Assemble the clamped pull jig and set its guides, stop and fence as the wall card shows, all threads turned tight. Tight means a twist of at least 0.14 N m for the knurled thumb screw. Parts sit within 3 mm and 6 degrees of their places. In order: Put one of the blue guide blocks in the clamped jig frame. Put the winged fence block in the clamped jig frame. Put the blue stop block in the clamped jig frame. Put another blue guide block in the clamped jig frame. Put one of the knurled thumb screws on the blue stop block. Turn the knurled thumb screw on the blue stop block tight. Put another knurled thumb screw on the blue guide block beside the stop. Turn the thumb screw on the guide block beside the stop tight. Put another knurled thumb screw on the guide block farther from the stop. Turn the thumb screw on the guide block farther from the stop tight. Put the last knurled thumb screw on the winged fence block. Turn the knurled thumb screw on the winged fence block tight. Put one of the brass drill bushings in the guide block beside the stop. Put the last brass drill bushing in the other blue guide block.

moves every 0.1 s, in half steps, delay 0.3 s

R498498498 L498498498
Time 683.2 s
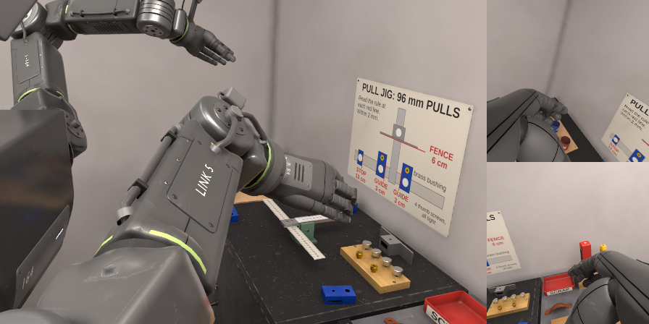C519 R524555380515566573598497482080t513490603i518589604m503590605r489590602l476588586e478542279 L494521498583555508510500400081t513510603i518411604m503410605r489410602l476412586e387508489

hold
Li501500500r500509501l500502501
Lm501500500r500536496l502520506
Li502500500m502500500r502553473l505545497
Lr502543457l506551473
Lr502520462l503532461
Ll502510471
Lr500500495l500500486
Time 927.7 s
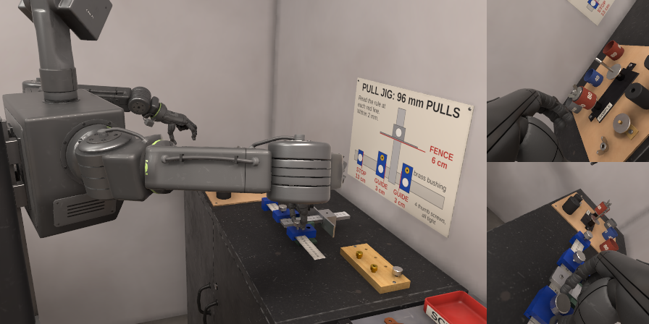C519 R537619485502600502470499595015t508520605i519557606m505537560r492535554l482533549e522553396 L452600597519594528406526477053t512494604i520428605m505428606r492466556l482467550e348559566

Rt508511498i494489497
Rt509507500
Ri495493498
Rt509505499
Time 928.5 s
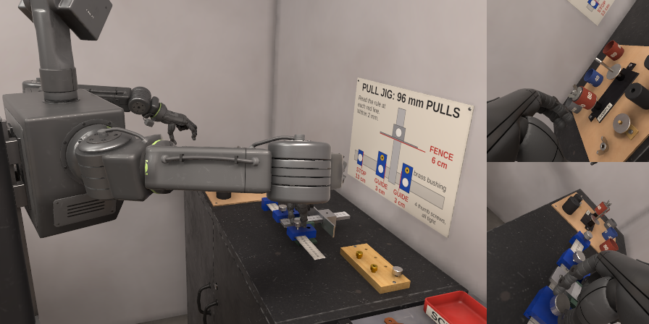C519 R537619485502600502470499595003t504527605i523550606m505537560r492535554l482533549e522553396 L452600597519594528406526477053t512494604i520428605m505428606r492466556l482467550e348559566

Rt509509497
Rt508510497i497491497
Rt504500500i497501500
Rt502497500i498504500
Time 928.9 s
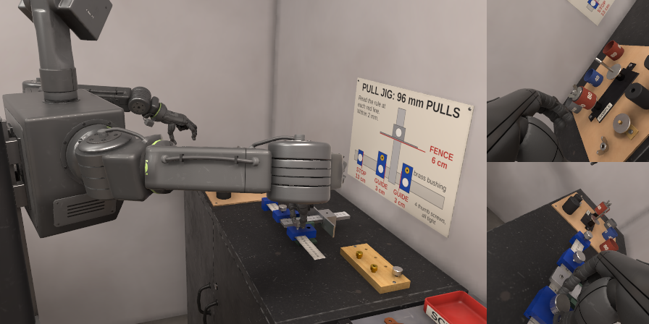C519 R537619485502600502470499595008t509524605i517552606m505537560r492535554l482533549e522553396 L452600597519594528406526477053t512494604i520428605m505428606r492466556l482467550e348559566

Rt501496500i499505500
Rt499497500i502504500
Rt494499500i507501500
Rt489503500i512497500
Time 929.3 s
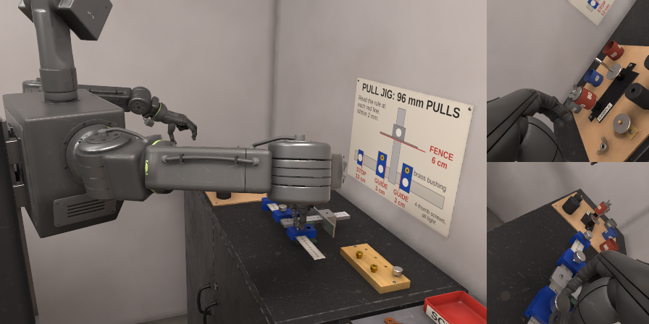C519 R537619485502600502470499595012t513521605i513555606m505537560r492535554l482533549e522553396 L452600597519594528406526477053t512494604i520428605m505428606r492466556l482467550e348559566

Rt487506500i512495500
Rt492507499i507494499
Rt500508499i500492499
Rt507510499i495490498
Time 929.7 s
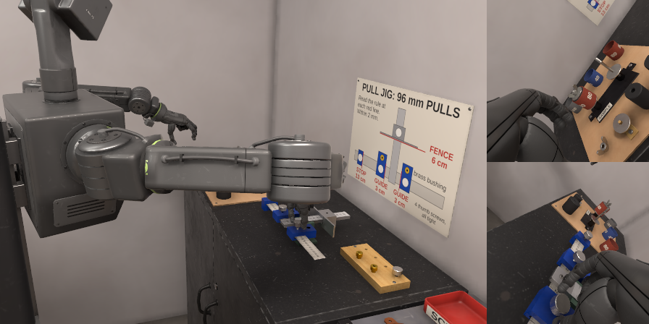C519 R537619485502600502470499595013t505521605i523556606m505537560r492535554l482533549e522553396 L452600597519594528406526477053t512494604i520428605m505428606r492466556l482467550e348559566

Rt508510499i493489498
Rt508505500i495493498
hold
hold
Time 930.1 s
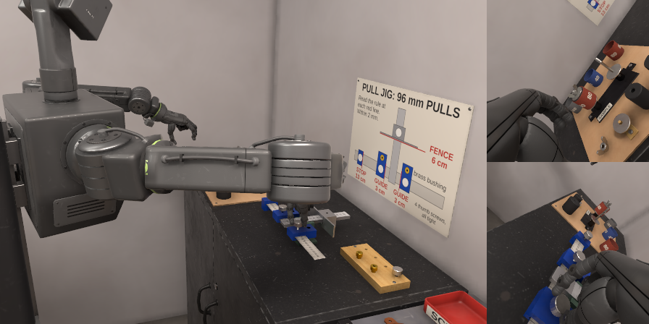C519 R537619485502600502470499595001t503529605i525548605m505537560r492535554l482533549e522553396 L452600597519594528406526477053t512494604i520428605m505428606r492466556l482467550e348559566

Ri497494498
Rt507505499
Ri497494497
hold
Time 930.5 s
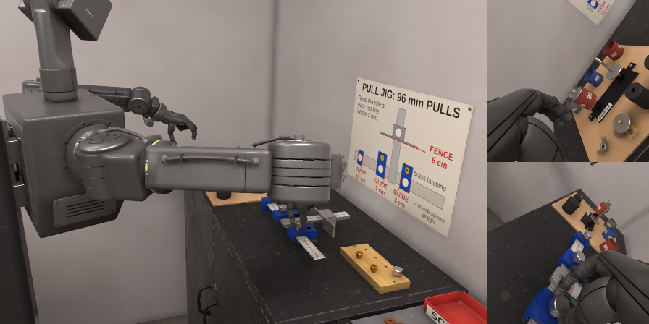C519 R537619485502600502470499595001t504528605i523548606m505537560r492535554l482533549e522553396 L452600597519594528406526477053t512494604i520428605m505428606r492466556l482467550e348559566

Ri497494497
Rt507507498
Rt499499499i501503500
Rt497496500i503505500
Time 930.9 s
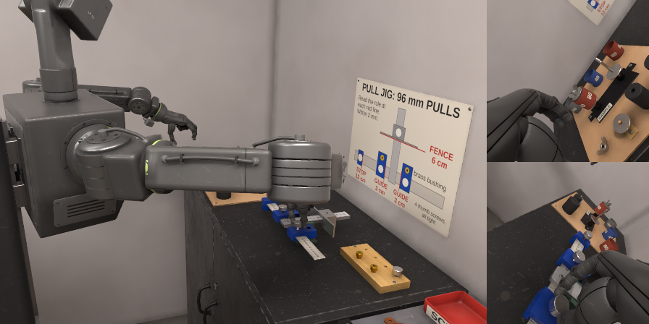C519 R537619485502600502470499595003t505527605i522549605m505537560r492535554l482533549e522553396 L452600597519594528406526477053t512494604i520428605m505428606r492466556l482467550e348559566

Ri503504500
Rt497498500i503502500
Rt497501500i503499500
Rt497502500i503498500
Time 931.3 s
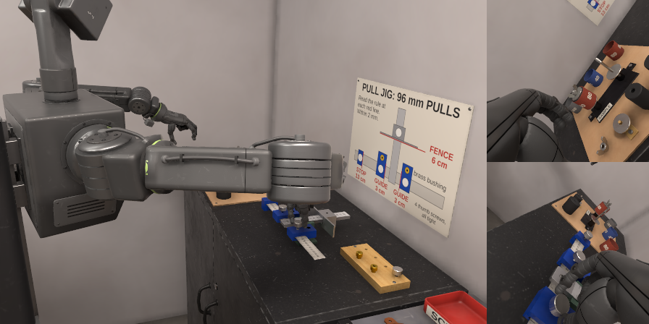C519 R537619485502600502470499595008t503524604i523553605m505537560r492535554l482533549e522553396 L452600597519594528406526477053t512494604i520428605m505428606r492466556l482467550e348559566

Rt499503500i502497500
Rt502505500i499495500
Rt506508500i495492499
Rt508510499i493490497
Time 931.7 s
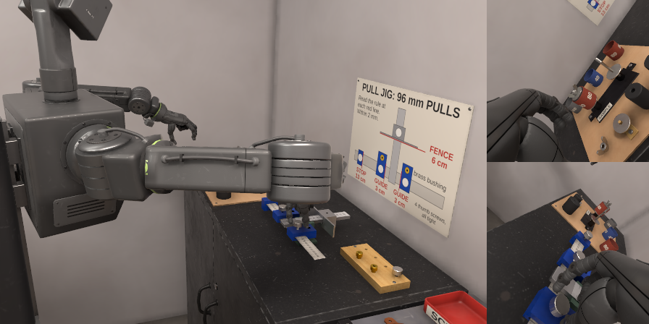C519 R537619485502600502470499595008t499524605i527553605m505537560r492535554l482533549e522553396 L452600597519594528406526477053t512494604i520428605m505428606r492466556l482467550e348559566

Rt509507500i495493498
hold
Rt508506499
hold
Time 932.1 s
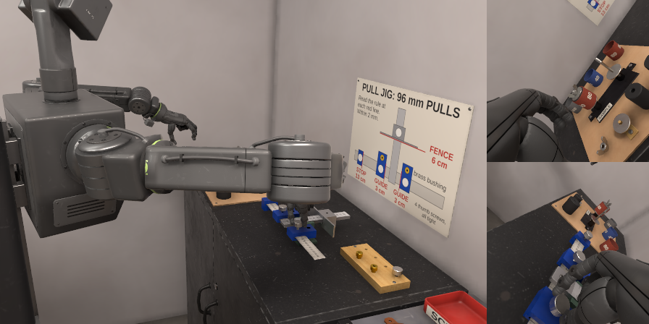C519 R537619485502600502470499595001t502529605i524548605m505537560r492535554l482533549e522553396 L452600597519594528406526477053t512494604i520428605m505428606r492466556l482467550e348559566

hold
hold
hold
hold
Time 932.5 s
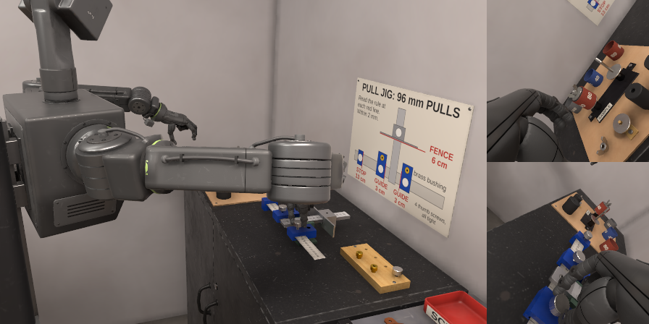C519 R537619485502600502470499595002t503528605i524549606m505537560r492535554l482533549e522553396 L452600597519594528406526477053t512494604i520428605m505428606r492466556l482467550e348559566

hold
Rt505508499i497492497
Rt501504499i499497498
Rt497498500i503502500
Rt497497500i504504500
Rt500495500i500505500
Rt506493500i494507500
Rt511494500i489506500
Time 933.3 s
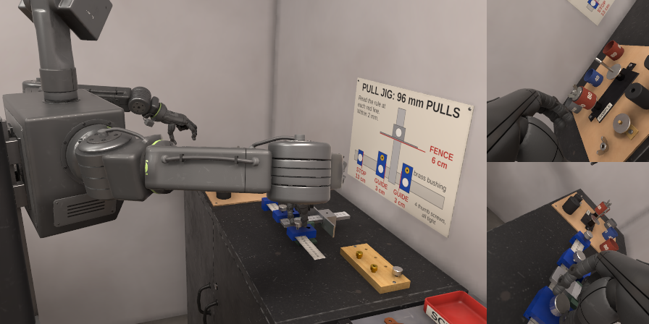C519 R537619485502600502470499595004t501527604i525550605m505537560r492535554l482533549e522553396 L452600597519594528406526477053t512494604i520428605m505428606r492466556l482467550e348559566

Rt512495500i489504500
Rt498501500i501499500
Rt499501500i499501500m500499501r500499501l500500501
Rt501500500i497501500m500499502r500498502
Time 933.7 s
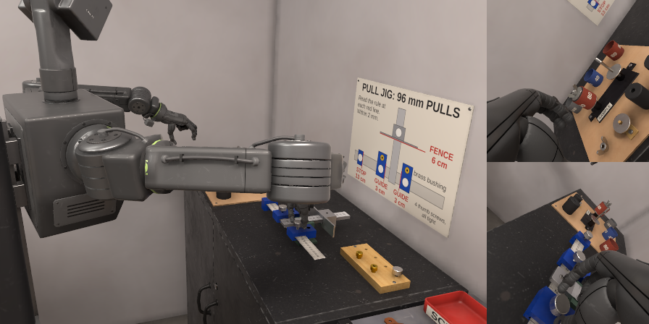C519 R537619485502600502470499595013t506521605i520557606m505537560r492535554l482533549e522553396 L452600597519594528406526477053t512494604i520428605m505428606r492466556l482467550e348559566

R498500498t505501500i495500500l501499501
R495500497i497499500
R493500497
hold
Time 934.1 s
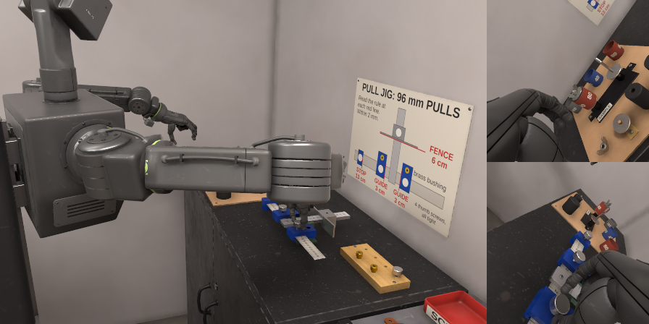C519 R537619485502600502470499595014t510520605i515558606m505536562r492534555l482533549e522553396 L452600597519594528406526477053t512494604i520428605m505428606r492466556l482467550e348559566

R495498497
hold
hold
hold
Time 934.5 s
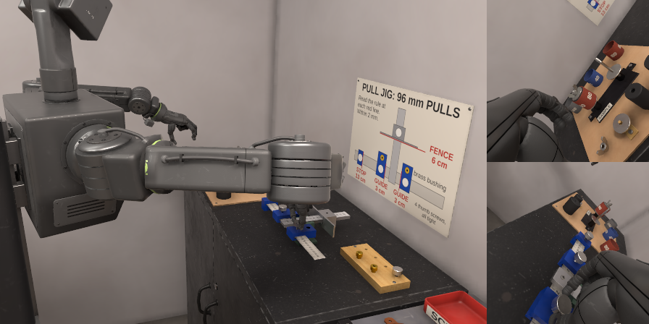C519 R537619485502600502470499595013t513521605i513558606m505536562r492533556l482532550e522553395 L452600597519594528406526477053t512494604i520428605m505428606r492466556l482467550e348559566

Rt500506500i500494500
hold
Rt500506500i500494500
Rt500504499i500495499
Rt500509497i501491497m500500498r500500498l500501499
Rt501511496i502489496m500500497l500500498
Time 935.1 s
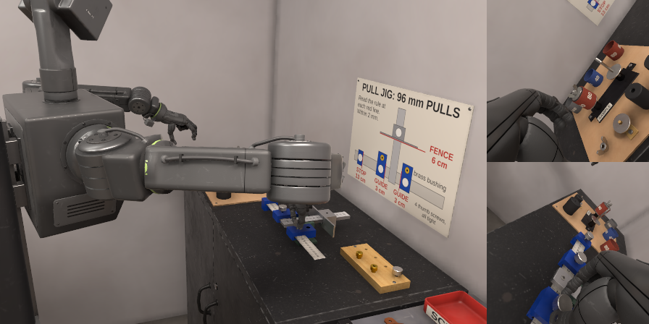C519 R537619485502600502470499595009t513523605i513555606m505536562r492533556l482532550e522553395 L452600597519594528406526477053t512494604i520428605m505428606r492466556l482467550e348559566

Rt501512497i502488497r500500497
Rt501512497i502489497m500500497l501500498
Rm500500497r500500498l501500498
Rr500500498
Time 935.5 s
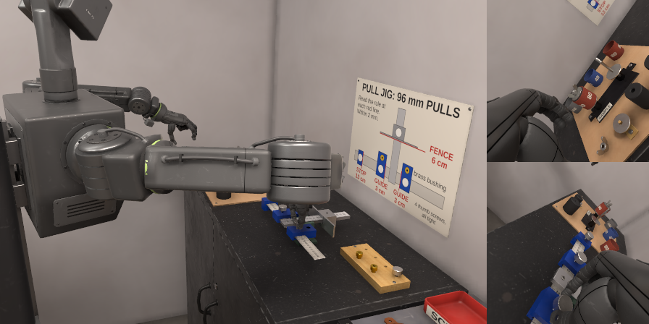C519 R537619485502600502470499595008t513524605i513553606m505536561r492533554l482533549e522553395 L452600597519594528406526477053t512494604i520428605m505428606r492466556l482467550e348559566

Rm500500497r500500498l500500498
hold
Rm500500497r500500498l500500498
hold
hold
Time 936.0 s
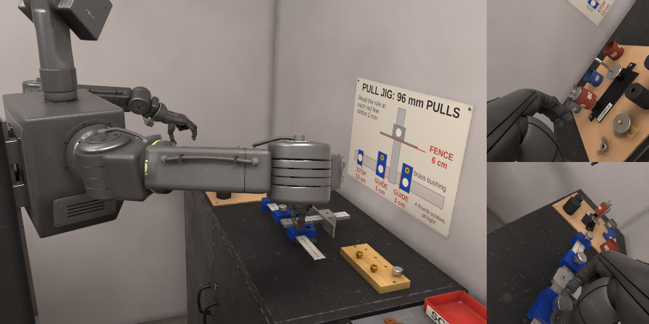C519 R537619485502600502470499595008t513524605i513553606m506536556r492533551l483533546e522553395 L452600597519594528406526477053t512494604i520428605m505428606r492466556l482467550e348559566

Rm500501499r499501498l500501499
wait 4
Rt501505499i501495499m500500501r500500501l500500501
Rt500496500i500504500m500500502r500500502
Rt499495500i501505500l500499502
Rt494497500i505503500m500500502r500499502
Rt489502500i510499500m500500502l501500502
Rt488506500i512494500r500500502
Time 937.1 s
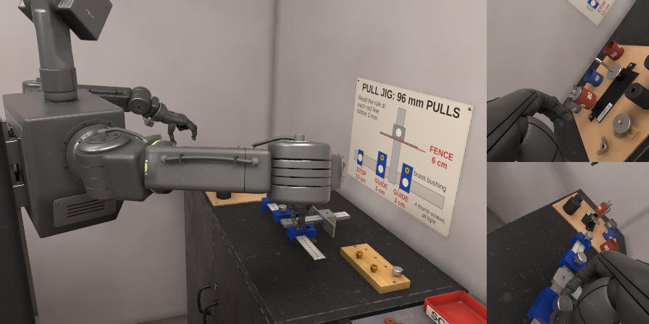C519 R537619485502600502470499595010t513523605i514554606m506537554r492534549l482534544e522553395 L452600597519594528406526477053t512494604i520428605m505428606r492466556l482467550e348559566

Rt491507500i508493500m500500502
Rt499508500i502492499l500500501
Rt505510499i496491498r500500501
Rt509511499i494489497
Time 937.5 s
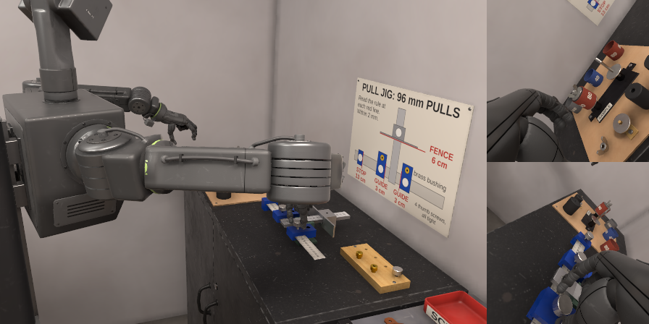C519 R537619485502600502470499595011t503522605i523555606m506537556r492533551l482533546e522553395 L452600597519594528406526477053t512494604i520428605m505428606r492466556l482467550e348559566

Rt509506500i495493498m500500501
Rt509505500i495493498
Rt509505499i495493497l501500501
Rt509506498i494493497
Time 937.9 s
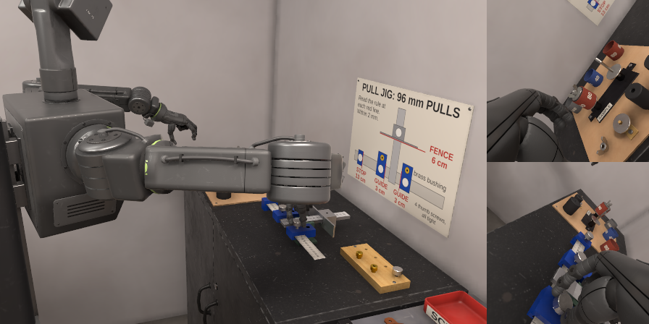C519 R537619485502600502470499595000t501530605i525548606m506537558r492533552l482533547e522553395 L452600597519594528406526477053t512494604i520428605m505428606r492466556l482467550e348559566

Rt510507498i494493497r500500501
Rt510508498i494493497
Rt510509497i495492497
hold
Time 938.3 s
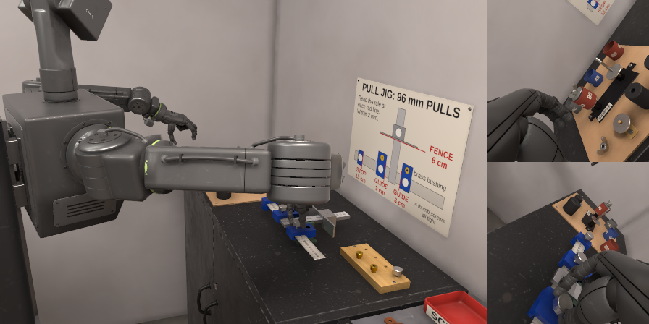C519 R536619485502600502470499595003t504527605i522550606m506537558r492534553l483533548e522553395 L452600598519594528406526477053t512494604i520428605m505428606r492466556l482467550e348559566

Rt507511497i498490497
Rt503500500i498501500
Rt501497500i498504500
Rt500496500i499505500
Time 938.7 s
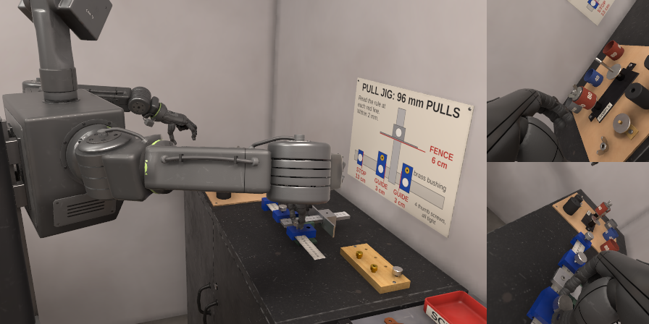C519 R536619485502600502470499595008t511524605i515553606m506537559r492534553l483533548e522553395 L452600598519594528406526477053t512494604i520428605m505428606r492466556l482467550e348559566

Rt497497499i503503499
Rt491500500i509500500
Rt487504500i513496500
R498500498t488507500i512494500
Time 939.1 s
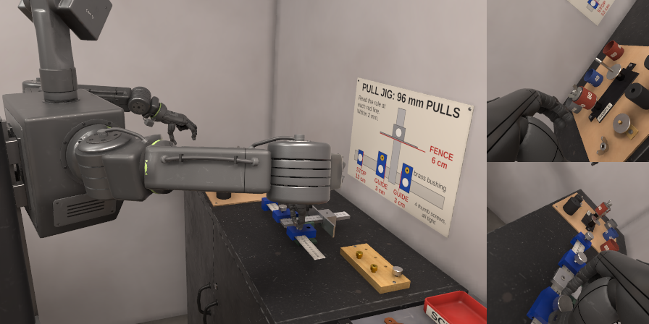C519 R536619485502600502470499595011t513522605i512556606m506537559r492534553l483533548e522553395 L452600597519594528406526477053t512494604i520428605m505428606r492466556l482467550e348559566

Rt494508499i505493499
Rt503509499i498491498
Rt508510499i494489498
Rt510507500i494492498
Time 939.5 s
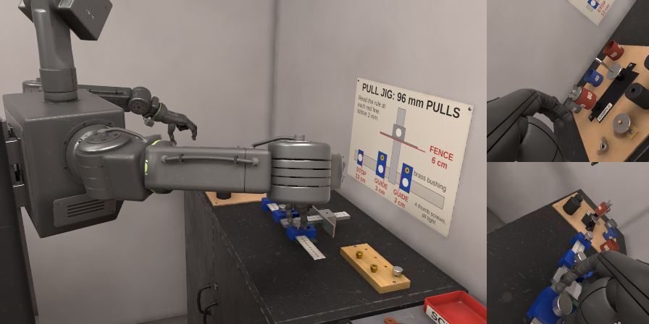C519 R537619485502600502470499595010t501523605i525554606m506537559r492534553l483533548e522553395 L452600597519594528406526477053t512494604i520428605m505428606r492466556l482467550e348559566

hold
Rt509506499
Rt509506498i495493497
Rt510507498
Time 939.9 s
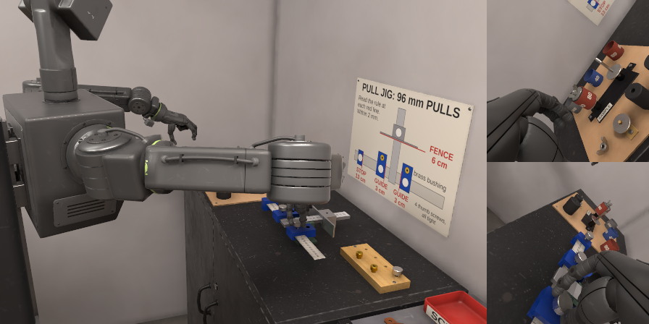C519 R537619485502600502470499595001t501529605i524548606m506537559r492534553l483533548e522553395 L452600597519594528406526477053t512494604i520428605m505428606r492466556l482467550e348559566

Rt511507498i494493497
Rt511509498i495492497
Rt510510497i495491497
Rt509511497
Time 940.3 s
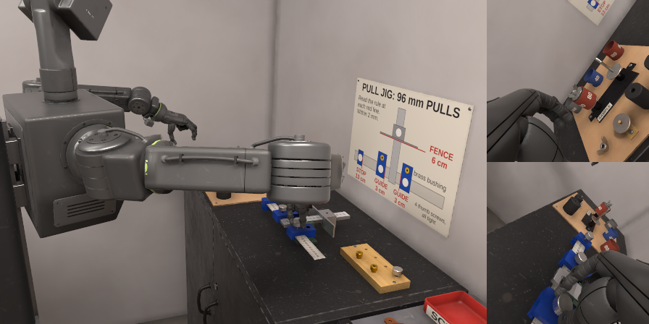C519 R536619485502600502470499595004t504527605i521550606m506537559r492534553l483533548e522553395 L452600598519594528406526477053t512494604i520428605m505428606r492466556l482467550e348559566

Rt505500500i497501500
Rt503498500i498503500
Rt502496500i499504500
Rt499497499i501503499
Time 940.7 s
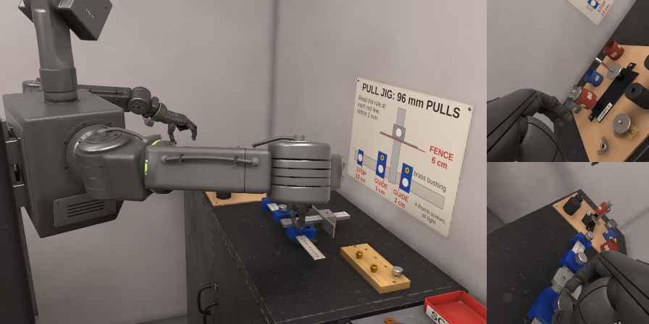C519 R536619485502600502470499595008t511524605i514553606m506537559r492534553l483533548e522553395 L452600597519594528406526477053t512494604i520428605m505428606r492466556l482467550e348559566

Rt493498500i506501500
Rt487502500i511498500
Rt486506500i512494500
Rt491508500i508493500
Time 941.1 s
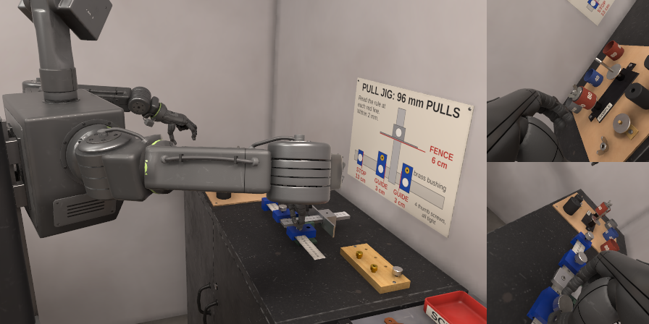C519 R536619485502600502470499595013t514521605i513557606m506537559r492534553l483533548e522553395 L452600597519594528406526477053t512494604i520428605m505428606r492466556l482467550e348559566

Rt500509499i501492499
Rt507511499i496490498
Rt509511499i494489497
Rt508505500i495494498
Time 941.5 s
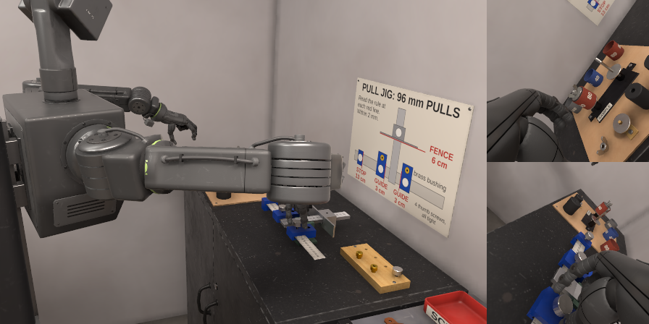C519 R536619485502600502470499595008t499524605i526552606m506537559r492534553l483533548e522553395 L452600597519594528406526477053t512494604i520428605m505428606r492466556l482467550e348559566

Rt508504500
Rt509504499i496495497
Rt510505498i496494497
Rt510506498i495494497
